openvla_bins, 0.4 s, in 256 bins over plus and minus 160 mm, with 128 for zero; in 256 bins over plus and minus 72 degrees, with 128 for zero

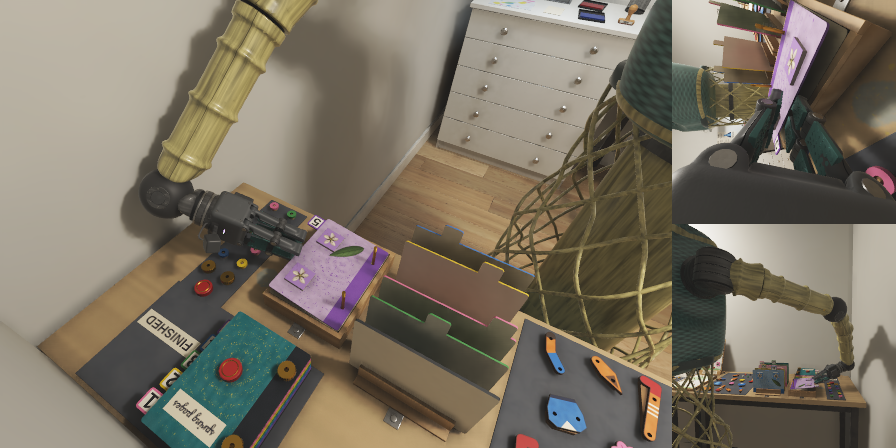R -81 36 660, 91 38 18, -36 48 80, 16. Base. Camera 1375, 3 -69 -72

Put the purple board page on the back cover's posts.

117 112 123 143 111 146 77 128 128 128
